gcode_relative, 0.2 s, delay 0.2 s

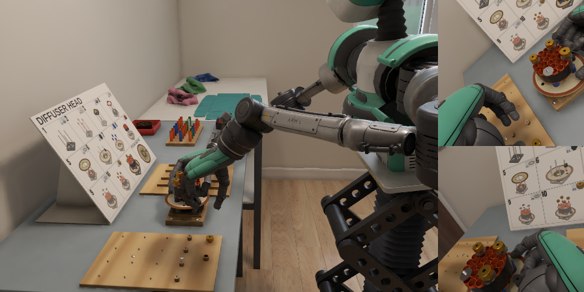R 526 91 878, 2 86 -50, 100 -2 2, 47, tips 18 4 124, 15 89 126, 6 44 74, -10 40 66, -21 39 59. L 462 236 921, 0 -1 -100, -99 14 0, 28, tips 15 -25 124, 24 -68 125, 6 -68 125, -10 -40 66, -22 -39 59. Base. Camera 375 927 1296, 8 -94 -34, -100 -8 -2

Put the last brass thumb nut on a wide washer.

T1 G91 G1 X0.0 Y0.0 Z0.0 A0.0 B0.0 C0.0 S46.0
T1 M100 (index) -0.1 -0.3 -1.0
T2 G91 G1 X0.3 Y0.0 Z-12.6
